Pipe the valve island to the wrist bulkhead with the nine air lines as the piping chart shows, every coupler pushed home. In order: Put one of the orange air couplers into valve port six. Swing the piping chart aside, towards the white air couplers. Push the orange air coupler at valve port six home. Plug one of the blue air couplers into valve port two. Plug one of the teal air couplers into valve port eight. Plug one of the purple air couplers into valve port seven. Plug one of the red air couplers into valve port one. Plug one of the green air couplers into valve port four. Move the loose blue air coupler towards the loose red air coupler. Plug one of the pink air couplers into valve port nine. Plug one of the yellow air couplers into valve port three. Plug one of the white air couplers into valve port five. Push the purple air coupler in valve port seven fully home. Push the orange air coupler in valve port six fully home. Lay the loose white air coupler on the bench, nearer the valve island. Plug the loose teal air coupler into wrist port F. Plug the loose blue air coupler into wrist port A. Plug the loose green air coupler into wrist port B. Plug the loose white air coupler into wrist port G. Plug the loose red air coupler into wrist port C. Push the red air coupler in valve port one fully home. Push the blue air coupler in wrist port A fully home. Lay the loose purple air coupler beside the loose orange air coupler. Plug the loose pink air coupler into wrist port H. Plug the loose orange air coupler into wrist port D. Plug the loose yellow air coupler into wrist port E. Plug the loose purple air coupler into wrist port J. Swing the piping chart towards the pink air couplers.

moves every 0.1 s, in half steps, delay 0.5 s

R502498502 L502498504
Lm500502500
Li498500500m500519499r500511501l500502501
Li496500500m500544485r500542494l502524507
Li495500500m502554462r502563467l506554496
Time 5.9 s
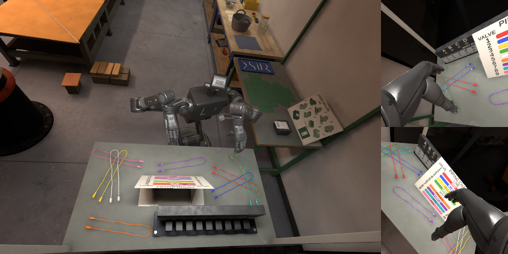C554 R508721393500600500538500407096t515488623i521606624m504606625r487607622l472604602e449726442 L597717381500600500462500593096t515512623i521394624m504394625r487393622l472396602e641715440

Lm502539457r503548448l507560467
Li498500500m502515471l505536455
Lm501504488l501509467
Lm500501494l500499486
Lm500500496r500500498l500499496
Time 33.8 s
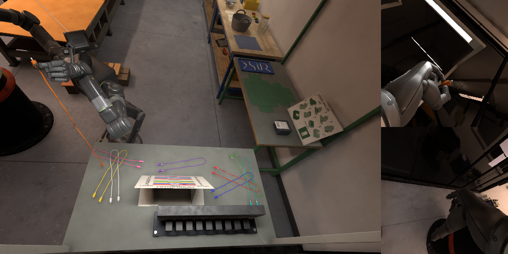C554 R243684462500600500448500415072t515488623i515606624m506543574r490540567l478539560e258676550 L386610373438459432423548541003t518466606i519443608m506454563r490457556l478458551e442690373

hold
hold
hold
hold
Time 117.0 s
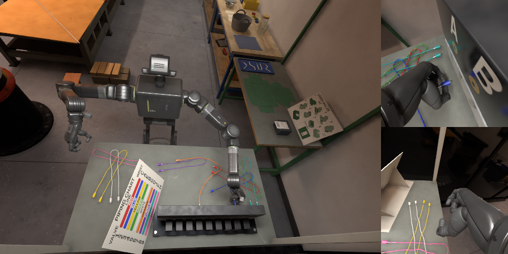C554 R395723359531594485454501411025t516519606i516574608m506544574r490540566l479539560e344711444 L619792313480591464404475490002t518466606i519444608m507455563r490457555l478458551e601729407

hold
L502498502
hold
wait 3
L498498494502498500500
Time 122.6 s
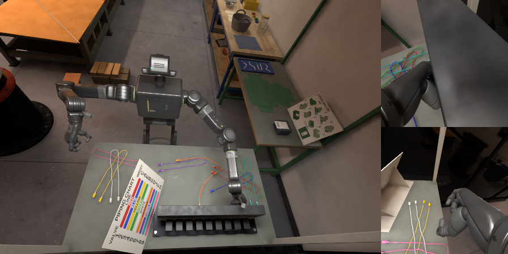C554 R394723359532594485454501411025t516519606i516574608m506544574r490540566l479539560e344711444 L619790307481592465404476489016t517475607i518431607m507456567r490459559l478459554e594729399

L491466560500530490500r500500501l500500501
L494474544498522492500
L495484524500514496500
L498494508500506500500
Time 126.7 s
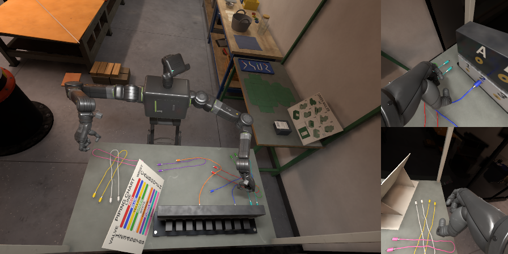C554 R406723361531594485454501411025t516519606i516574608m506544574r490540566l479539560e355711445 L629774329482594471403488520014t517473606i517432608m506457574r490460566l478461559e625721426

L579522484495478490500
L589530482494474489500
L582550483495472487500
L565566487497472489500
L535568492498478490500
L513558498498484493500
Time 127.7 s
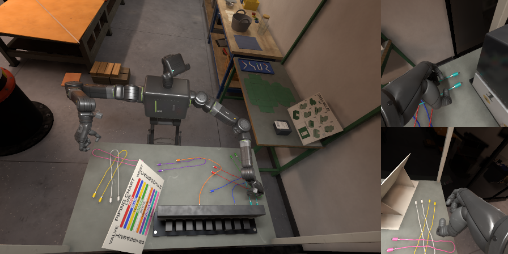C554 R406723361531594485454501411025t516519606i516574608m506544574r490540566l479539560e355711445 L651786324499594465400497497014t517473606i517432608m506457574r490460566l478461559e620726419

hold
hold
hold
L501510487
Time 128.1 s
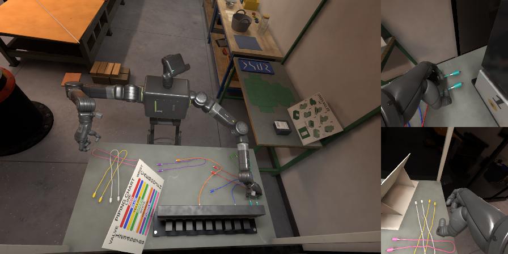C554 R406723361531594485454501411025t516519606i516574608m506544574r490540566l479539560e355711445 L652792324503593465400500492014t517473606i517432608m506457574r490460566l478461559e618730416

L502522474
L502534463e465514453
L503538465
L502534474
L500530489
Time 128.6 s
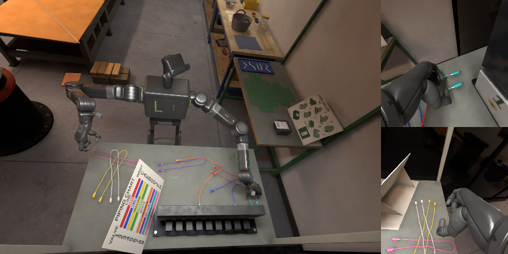C554 R406723361531594485454501411025t516519606i516574608m506544574r490540566l479539560e355711445 L652792324503593464400500491014t517473606i517432608m506457574r490460566l478461559e618730416

L500520497
L500516500
hold
L499502501500502500500
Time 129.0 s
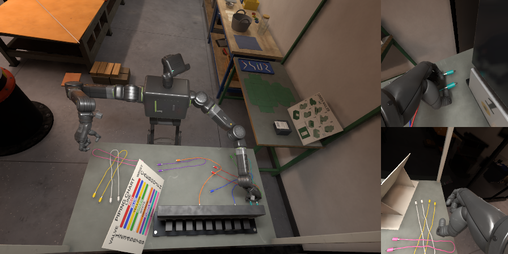C554 R406723361531594485454501411025t516519606i516574608m506544574r490540566l479539560e355711445 L652798318503593464400500491014t517473606i517432608m506457574r490460566l478461559e612733408

hold
hold
L501498501
hold
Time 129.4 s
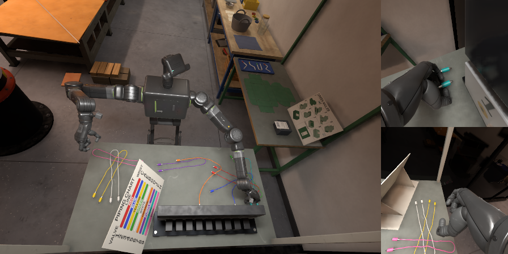C554 R406723361531594485454501411025t516519606i516574608m506544574r490540566l479539560e355711445 L652803316503593464400500491014t517473606i517432608m506457574r490460566l478461559e608735405

Lt501495500i501505500
L500500500
Li500505500
Li500505500
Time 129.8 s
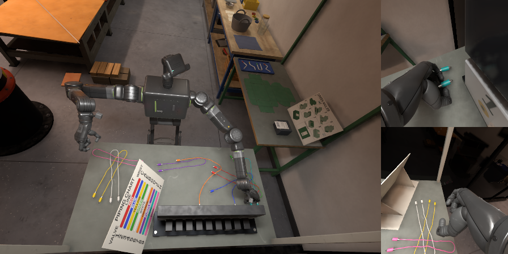C554 R406723361531594485454501411025t516519606i516574608m506544574r490540566l479539560e355711445 L652804316503593464400500492014t517473606i517432608m506457574r490460566l478461559e608736405

Lt500499500i501505500
Lt500498500i501505500
Lt500497500i501505500
Lt500499499i500502499
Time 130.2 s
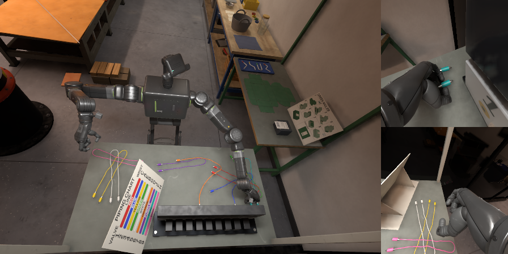C554 R406723361531594485454501411025t516519606i516574608m506544574r490540566l479539560e355711445 L653804316503593464400500492009t517470606i518436608m506457574r490460566l478461559e608736405

Lt500493496i501508495m500500498r500500498l501500498
Lt501487492i502513491m500500497r500500497
L499496501m500500497r500500497l501500497
L499490504t501493497i500507496m500500497r500500497
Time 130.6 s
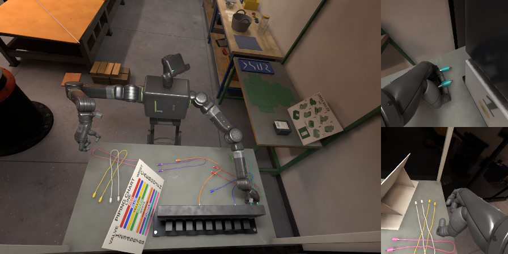C554 R406723361531594485454501411025t516519606i516574608m506544574r490540566l479539560e355711445 L653804316503593464400500492004t518468606i519441608m506457574r490460566l478461559e608736405

L500482506t501496498i496504498m500500497r500500497l501500498
L500474506t502496498m500500497r500500497l500500498
L499466504m500500497r500500497l500500498
L499460507m500500497l500500498
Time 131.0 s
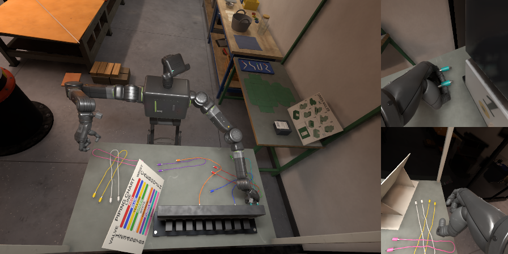C554 R406723361531594485454501411025t516519606i516574608m506544574r490540566l479539560e355711445 L653804316503593464400500492002t518466605i520443607m506456572r490460564l479461558e608736405

L500464506i501506497m500500497r500499497l500499498
L500478503
Lm500499498l500499498
Lr499499499
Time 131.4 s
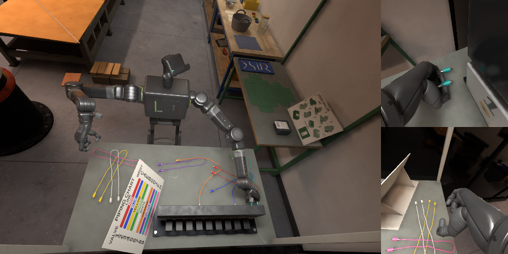C554 R406723361531594485454501411025t516519606i516574608m506544574r490540566l479539560e355711445 L652801317503593464400500492002t518466606i518442607m506456568r490460560l479461555e610734407

hold
hold
Lm500499499r500498499l500499500
hold
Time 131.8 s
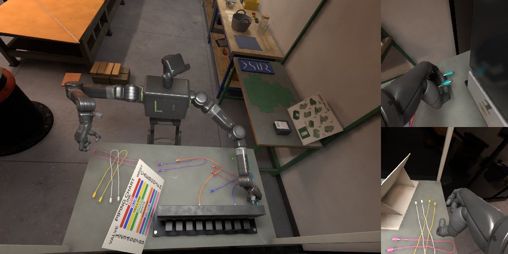C554 R406723361531594485454501411025t516519606i516574608m506544574r490540566l479539560e355711445 L652795318503593464400500492002t518466606i518442607m506456565r490459557l479460552e613732409

L499494501
L497468503
L493438507
L471420525500500503500
L448420547500500506500e544458555
L428428564500498508500t500494496i501507496
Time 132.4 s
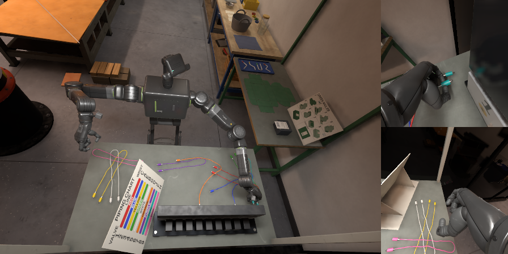C554 R406723361531594485454501411025t516519606i516574608m506544574r490540566l479539560e355711445 L652795318503593464400500492003t518466606i518442607m506454563r490457556l478458551e613732409

L421438572500498508500t501492495i502509495
L411446570500500511500t501491495i502510495
L406450565500500511500t501489494i502511493
L400458557500500511500t501488494i502513493
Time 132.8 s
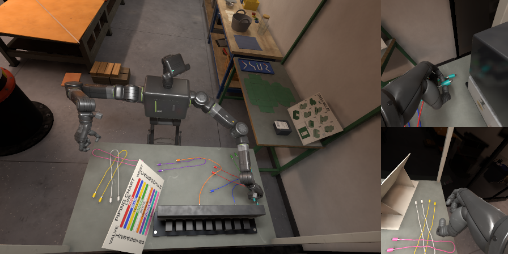C554 R406723360531594485454501411025t516519606i516574608m506544574r490540566l479539560e355711445 L649784321502593464400499492003t518466606i518442607m506454562r490457556l478458551e616728413

L395464550502500513500t501487493i503513492
L391470543502500513500t502485492i503515492
L387472539502500513500e497492489
L384476533500500514500
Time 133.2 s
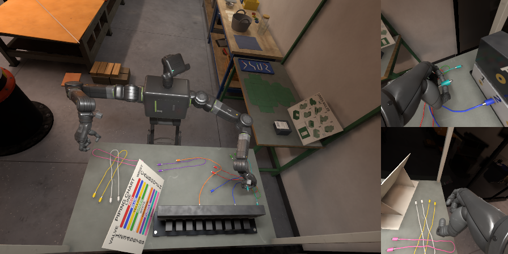C554 R406723361531594485454501411025t516519606i516574608m506544574r490540566l479539560e355711445 L633772334497593463401493491002t518465605i519443607m506454562r490457556l478458551e624721425

L382478529500500514500
L381480528500500514500
L381480528500500514500
L382480526500498514500e474506446
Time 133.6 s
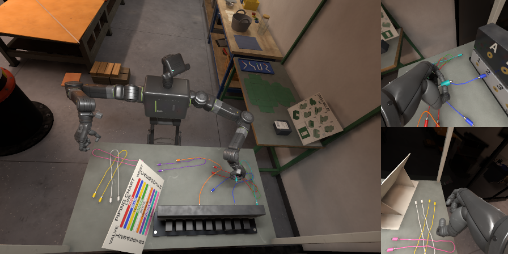C554 R406723361531594485454501411025t516519606i516574608m506544574r490540566l479539560e355711445 L612765344490593463401486491002t517465605i519443607m506454562r490457556l478458551e626720430

L380484522500498514500e468506437
L379492512500500514500
L381502498500500514500e447512422
L388518476500500514500t502487493i503513493e440506421
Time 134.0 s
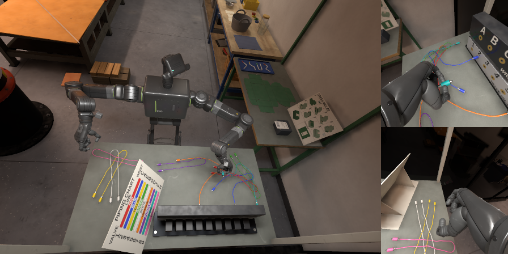C554 R406723361531594485454501411025t516519606i516574608m506544574r490540566l479539560e355711445 L589760350483591463403478491002t517465606i519443607m506454562r490457556l478458551e624720425

L398532456500500511500t502491496i502509496l500500499e436510425
L412548436500500511500t501494497i501507497e433522434
L427556426499500510500t502492496i502509495e436530445
L440560421499500507500t502490495i502511494l501500500e439530454
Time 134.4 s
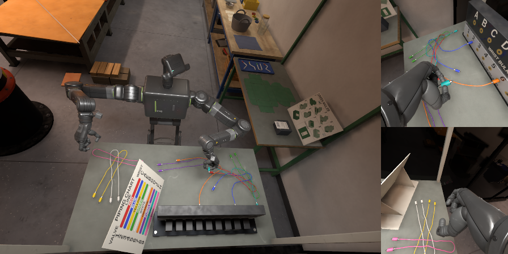C554 R406723361531594485454501411025t516519606i516574608m506544574r490540566l479539560e355711445 L566758354475589462405469490002t517465606i519443607m506454562r490457556l478458551e618721413

L447562419499500507500t502488494i503512493e439528459
L452560419499500507500t502487493i503513492e438534466
L460558423497500506500t502485492i502515491e443534473
L468554429499500504500
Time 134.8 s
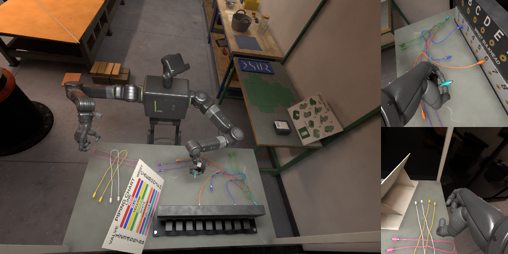C554 R405723361532594485454501411025t516519606i516574608m506544574r490540566l479539560e355711445 L546765344468587463408462490002t518466606i518443608m506454562r490456555l478458550e605724398

L478550430i503515491
L492546435499500501500t502484491
L500544439
L504536452
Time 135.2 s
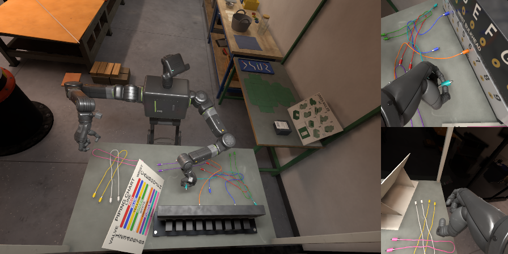C554 R405723360532594485454501411025t516519606i516574608m506544574r490540566l479539560e355711445 L535777328465586462410458490002t518466606i518443608m506454562r490456555l478458550e593730389

L506526464
L507512481
L504502493499500501500t503486493i502513492
L503498500t502491496i501509495
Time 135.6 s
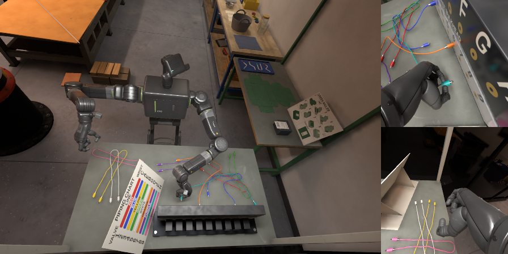C554 R405723360532594485454501411025t516519606i516574608m506544574r490540566l479539560e355711445 L530787315463585462410457489002t517466606i519443608m506454562r490456555l478458550e582735385

Lt502493497i501507497
Li501507496
hold
hold
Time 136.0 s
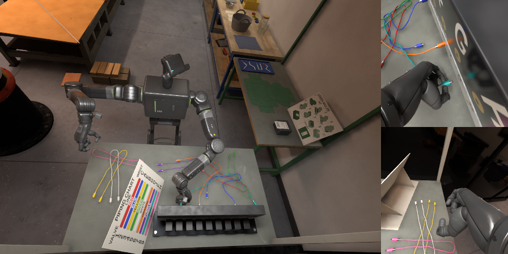C554 R405723360532594485454501411025t516519606i516574608m506544574r490540566l479539560e355711445 L530792308463585462410457490002t517466606i519443608m506454562r490456555l478458550e576736383

L503498503
hold
hold
hold
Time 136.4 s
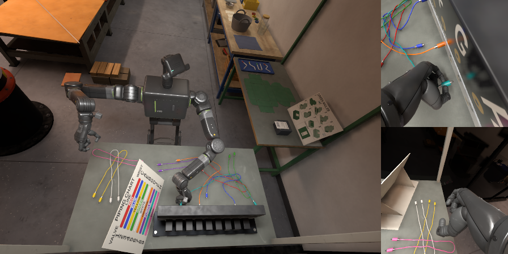C554 R406723360532594485454501411025t516519606i516574608m506544574r490540566l479539560e355711445 L531792308463585462411456490003t518466606i518443608m506454562r490456555l478458550e577736383

hold
L504498493
L505498486
L505496483
L502496486
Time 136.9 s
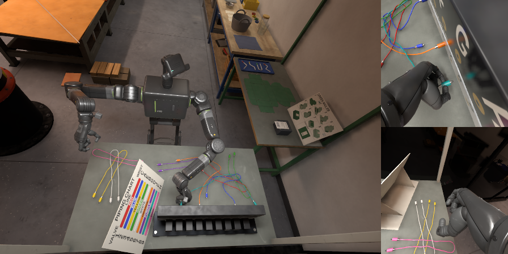C554 R405723360532594485454501411025t516519606i516574608m506544574r490540566l479539560e355711445 L531792309463585462411456490003t518466606i518443608m506454562r490456555l478458550e577736383

L501498487
L501498487
L501496487
L501496487t502492496
L500496486t502490495i502510495
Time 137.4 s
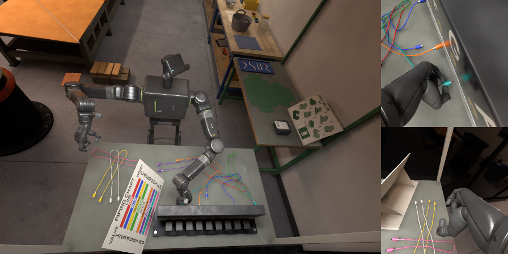C554 R405723360532594485454501411025t516519606i516574608m506544574r490540566l479539560e355711445 L531792306463585462411456490003t518466606i518443608m506454562r490456555l478458550e575736383

L497496486t502489494i502511494
L500494486t503488494i503513493
L503494489t504486493i503514492
L505496489t504485493i504515491
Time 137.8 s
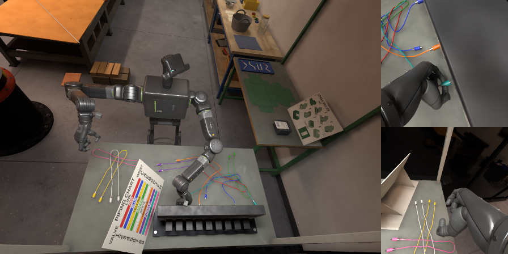C554 R405723361532594485454501411025t516519606i516574608m506544574r490540566l479539560e355711445 L531792304463585462411456490003t517466606i518443608m506454562r490456555l478458550e573736382

L505498489
L503502489t504485492
hold
L500500492
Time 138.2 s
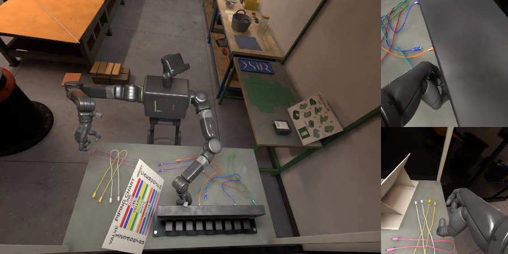C554 R406723361532594485454501411025t516519606i516574608m506544574r490540566l479539560e355711445 L531792303463585462411456489002t517465605i518443608m506454562r490456555l478458550e572735381

hold
L501496493
hold
hold
